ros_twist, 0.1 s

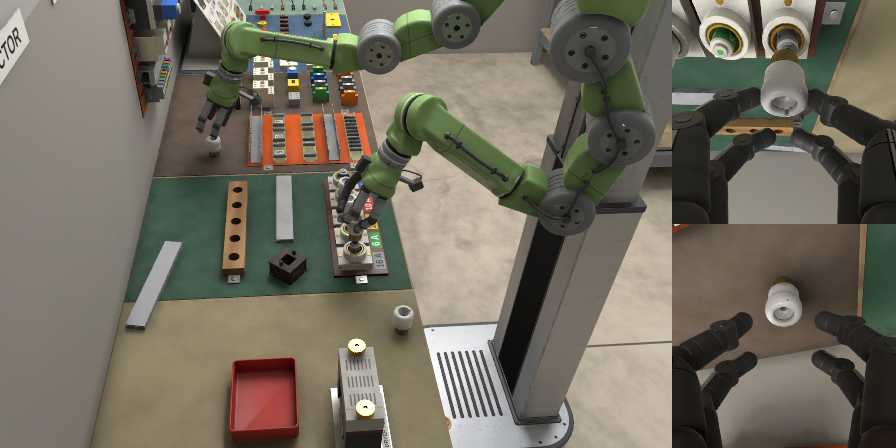R 725 -307 92, 36 -11 -93, 29 96 0, 48, tips 19 -32 147, 18 32 147, -18 32 147, -18 -32 147. L 426 115 130, 48 0 -88, 1 100 0, 32, tips 18 24 147, 18 -24 147, -18 -14 144, -18 14 144. Base. Camera 549 1083 927, -8 -76 -64, -100 8 2

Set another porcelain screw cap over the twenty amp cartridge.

right_twist: {linear: {x: 0.000, y: 0.000, z: 0.000}, angular: {x: 0.00, y: 0.00, z: 0.00}}
right_gripper: {position: 0.048}
right_thumb: {thumb_x: 0.000, thumb_y: 0.000, thumb_z: 0.000}
right_index: {index_x: 0.000, index_y: 0.000, index_z: 0.000}
right_middle: {middle_x: 0.000, middle_y: 0.000, middle_z: 0.000}
right_ring: {ring_x: 0.000, ring_y: 0.000, ring_z: 0.000}
left_twist: {linear: {x: -0.004, y: 0.001, z: 0.002}, angular: {x: 0.00, y: 0.00, z: 0.00}}
left_gripper: {position: 0.017}
left_thumb: {thumb_x: 0.000, thumb_y: 0.011, thumb_z: 0.004}
left_index: {index_x: 0.000, index_y: -0.018, index_z: 0.007}
left_middle: {middle_x: 0.000, middle_y: -0.016, middle_z: 0.008}
left_ring: {ring_x: 0.000, ring_y: 0.016, ring_z: 0.008}
cmd_vel: {linear: {x: 0.000, y: 0.000}, angular: {z: 0.00}}
